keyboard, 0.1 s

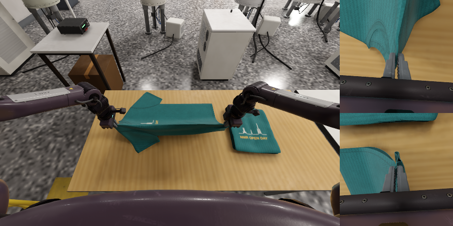R 319 656 390, -1 99 11, 1 11 -99, 4. L -308 656 384, 0 99 11, 1 11 -99, 5. Base. Head 0 54. Camera 831, 0 81 58, 100 0 0

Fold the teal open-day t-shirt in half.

R> r12 w6 x4 L> r11 w7 z2
